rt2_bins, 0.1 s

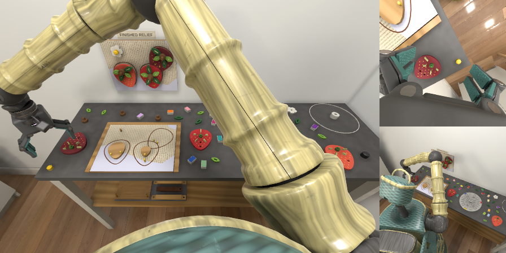R 670 273 118, -1 0 -100, -31 95 0, 112. Base. Head -22 46. Camera 125 -31 611, 64 -26 -72, -37 -93 0

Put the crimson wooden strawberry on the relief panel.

0 143 126 114 129 128 98 0 128 128 128 128 128
